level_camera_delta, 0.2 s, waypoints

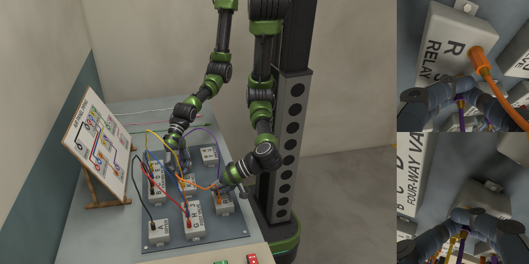R -116 755 899, 11 85 -52, 78 25 58, 0, tips 0 -9 144, 12 -4 142, -12 13 146. L 28 756 790, -44 84 31, -85 -27 -45, 0, tips 0 8 142, 12 4 142, -12 -14 147. Base. Camera 822, -3 54 84, 100 6 0

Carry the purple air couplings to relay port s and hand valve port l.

R500501500501500500500t500501500i500499500m500498500 L500500499500500500500t500492496i500497500m500513494 B500500500
